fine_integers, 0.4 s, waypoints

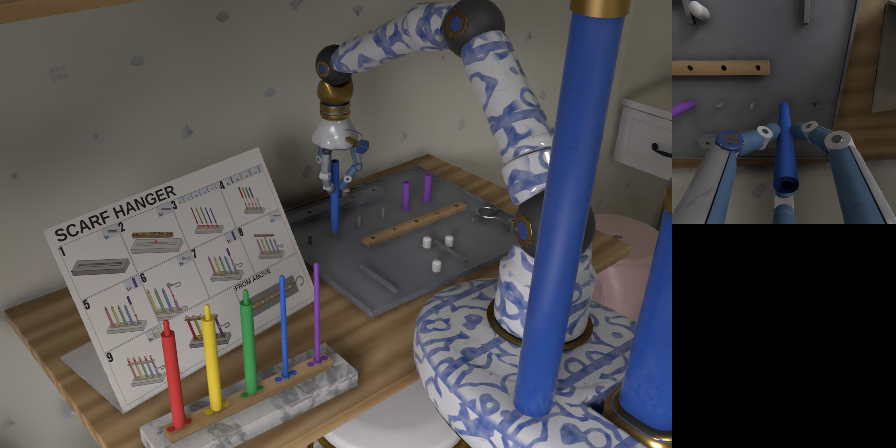R 608 -9 128, 0 0 -100, 50 86 0, 13, tips 0 -14 146, 13 8 146, -12 7 146. Base. Camera -531 822 834, 70 -51 -49, -59 -81 0
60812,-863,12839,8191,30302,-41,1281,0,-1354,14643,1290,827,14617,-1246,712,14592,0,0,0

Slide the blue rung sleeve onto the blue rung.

57581,1496,18839,8167,30424,-110,3,0,-760,14342,490,226,14217,-447,313,14193,1,7,-1
